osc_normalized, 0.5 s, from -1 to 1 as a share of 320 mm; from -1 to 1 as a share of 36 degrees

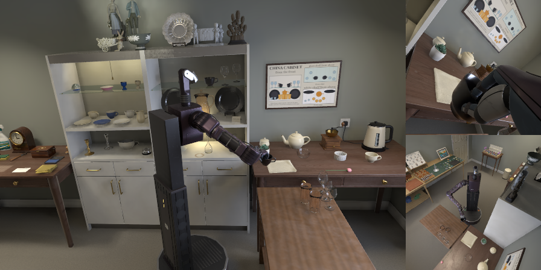R 511 -161 947, 39 15 -91, 84 36 42, 0, tips 15 32 104, 17 44 106, 3 40 105, -11 42 102, -23 52 91. Base. Camera -697 -1453 1790, 47 81 -35, 85 -52 -6

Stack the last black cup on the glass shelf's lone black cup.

[0.111, 0.096, 0.434, 0.010, -0.070, 0.026, 1.00, 0.000, 0.000, 0.000, 0.000, 0.000, 0.000, 0.000, 0.000, 0.000, 0.000, 0.000, 0.000, 0.000, 0.000, 0.000, 0.000, 0.000, 0.000]
